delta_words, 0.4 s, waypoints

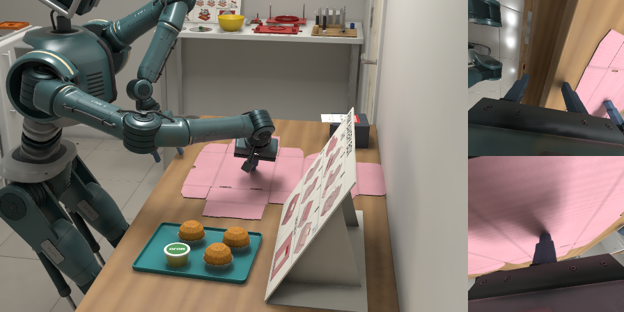R 54 705 1662, -7 79 61, -99 -11 4, 0. L -189 717 1774, 37 93 -5, 92 -38 -14, 66. Base. Camera 723, 0 38 93, 100 0 0

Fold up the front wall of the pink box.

R left 10 down 4 away 5 ccw 1 tipleft 2 open 1 L right 0 B500500500
